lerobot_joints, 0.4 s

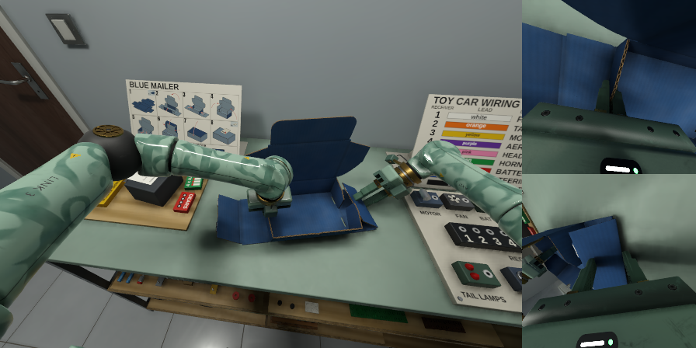R joints 74 37 -71 49 145 -101 21, 572 -252 832, -16 63 -76, 19 -74 -65, 48. L joints 91 16 -105 95 93 -91 128, 494 39 821, 22 5 -97, 26 -97 1, 2. Torso joints 282. Base. Head 8 46. Camera 166 11 1319, 69 10 -71, 14 -99 0
{"right_j1.pos": 74.0, "right_j2.pos": 36.8, "right_j3.pos": -71.0, "right_j4.pos": 48.9, "right_j5.pos": 144.6, "right_j6.pos": -101.1, "right_j7.pos": 21.1, "right_grip.pos": 44, "left_j1.pos": 91.1, "left_j2.pos": 15.5, "left_j3.pos": -104.6, "left_j4.pos": 95.5, "left_j5.pos": 93.0, "left_j6.pos": -90.6, "left_j7.pos": 127.8, "left_grip.pos": 2, "t1.pos": 281.5, "forward.pos": 0.0, "left.pos": 0.0, "turn_left.pos": 0.0, "pan.pos": 8.2, "tilt.pos": 45.7}

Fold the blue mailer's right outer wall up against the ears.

{"right_j1.pos": 74.2, "right_j2.pos": 40.8, "right_j3.pos": -69.7, "right_j4.pos": 59.2, "right_j5.pos": 143.0, "right_j6.pos": -96.6, "right_j7.pos": 23.7, "right_grip.pos": 46, "left_j1.pos": 89.8, "left_j2.pos": 15.6, "left_j3.pos": -104.7, "left_j4.pos": 94.2, "left_j5.pos": 92.3, "left_j6.pos": -89.5, "left_j7.pos": 126.3, "left_grip.pos": 0, "t1.pos": 281.4, "forward.pos": 0.0, "left.pos": 0.0, "turn_left.pos": 0.0, "pan.pos": 8.2, "tilt.pos": 45.7}
